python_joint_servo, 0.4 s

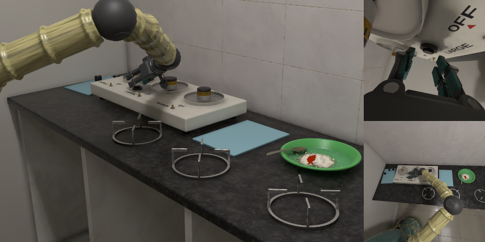R joints 126 47 35 95 7 -46 82, 809 -200 113, 12 86 -50, -99 14 1, 54. Torso joints 536. Base. Camera -443 -1576 597, 69 64 -34, 67 -74 -2
arm.servo_j([2.202, 0.823, 0.615, 1.652, 0.124, -0.796, 1.424])
arm.gripper.move(0.054)
torso.move(0.536)
base.move(0.000, 0.000, 0.000)

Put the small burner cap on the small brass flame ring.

arm.servo_j([2.189, 0.823, 0.616, 1.653, 0.127, -0.788, 1.412])
